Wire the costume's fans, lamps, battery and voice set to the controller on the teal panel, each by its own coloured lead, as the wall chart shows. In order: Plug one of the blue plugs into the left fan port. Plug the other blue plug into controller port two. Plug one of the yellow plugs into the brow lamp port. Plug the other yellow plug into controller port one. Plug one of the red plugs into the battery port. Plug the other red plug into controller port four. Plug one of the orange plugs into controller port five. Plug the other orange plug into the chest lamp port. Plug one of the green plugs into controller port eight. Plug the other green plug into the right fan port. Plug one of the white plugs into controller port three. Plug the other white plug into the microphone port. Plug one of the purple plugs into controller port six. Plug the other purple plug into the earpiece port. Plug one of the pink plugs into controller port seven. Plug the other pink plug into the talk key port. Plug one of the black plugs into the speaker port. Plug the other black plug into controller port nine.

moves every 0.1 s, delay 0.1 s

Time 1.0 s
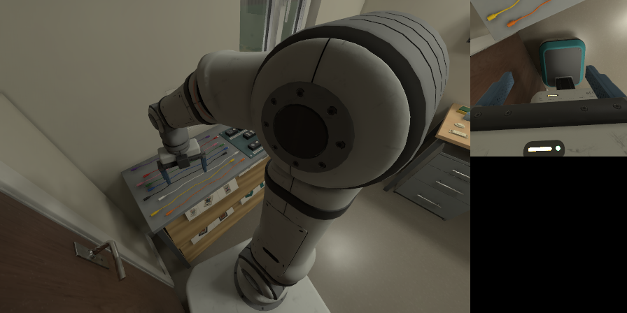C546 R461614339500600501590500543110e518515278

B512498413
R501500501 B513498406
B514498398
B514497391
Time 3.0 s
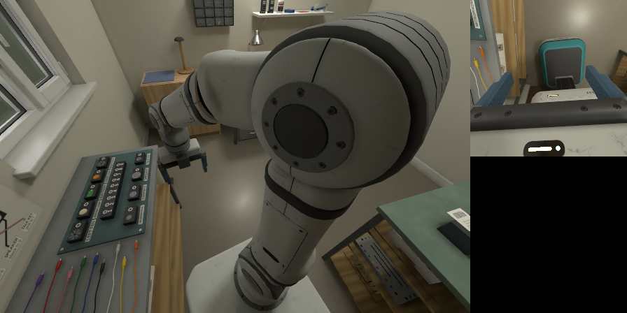C546 R460614338500600500591500542110e518515276

R498499495 B502484463
B501483472
B499484478
B499483485
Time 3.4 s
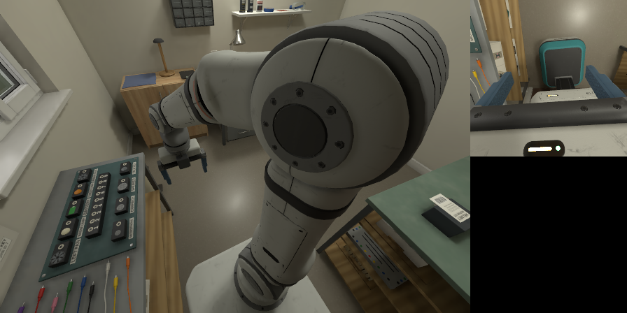C546 R461614339500600500590500543110e519515278

R499500500 B501483492
R500500501 B506483494
B512483499
R500500501 B520484507
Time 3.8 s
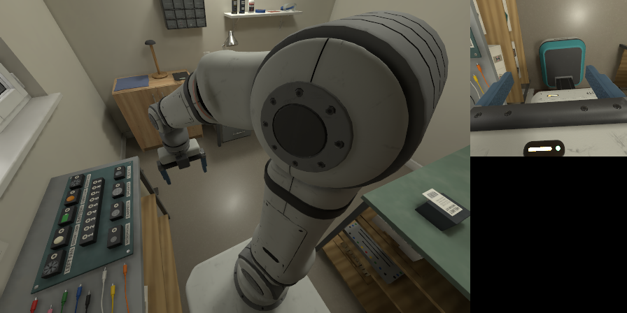C546 R460613339500600501590500543110e518515279

B526485514
B532486517
B538486518
B543487519
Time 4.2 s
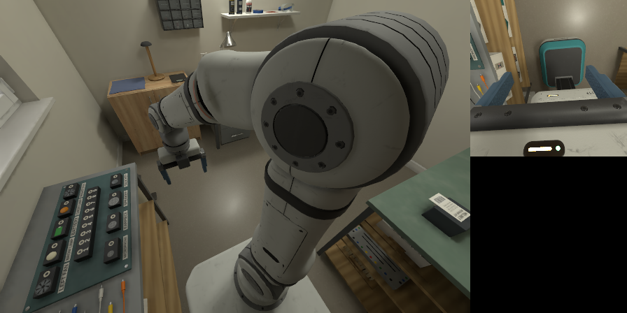C546 R460613339500600501590500543110e518515279

B547488519
B551489519
B553489519
B555490519
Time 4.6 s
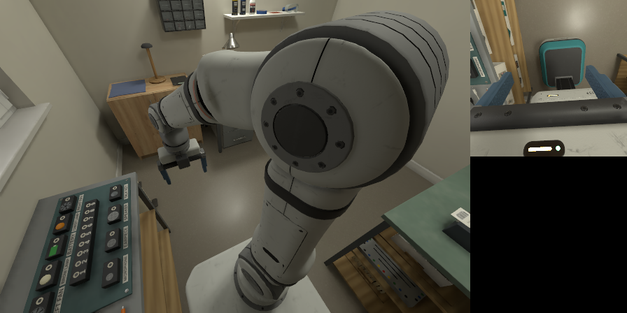C546 R460614339500600501590500543110e518515278

B556491519
B555492519
B553492519
B551493519
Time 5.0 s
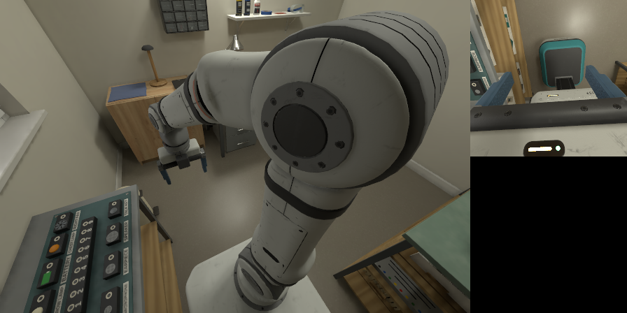C546 R460614339500600500590500543110e518515278

R500500499 B548494519
B544494519
B540495519
B534495520
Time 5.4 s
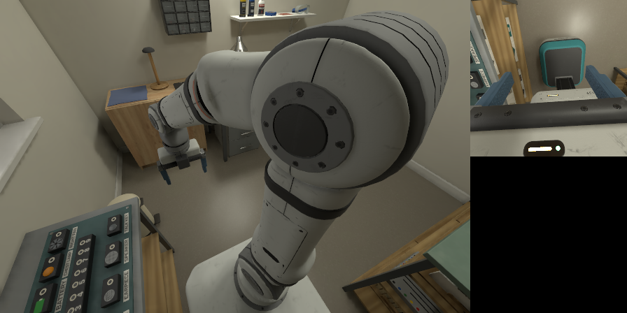C546 R460614339500600500590500543110e518515278

B528496520
B522496520
B515496520
B507496519
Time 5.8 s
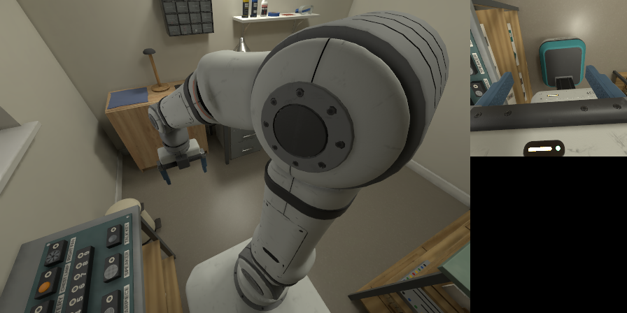C546 R460614339500600500590500543110e519515278

B502497518
B500497520
B500497526
B500497536
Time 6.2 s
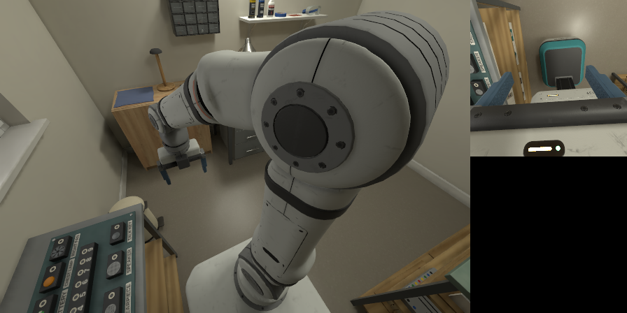C546 R460614339500600500590500543110e518515278

R500499499 B500497546
B500498557
B500498570
R499500499 B501498581
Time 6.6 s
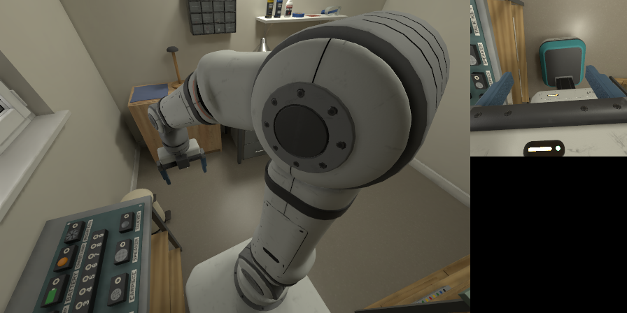C546 R460613339500600500590500543110e518515278

B501499591
B502499601
B501499608
B501500614
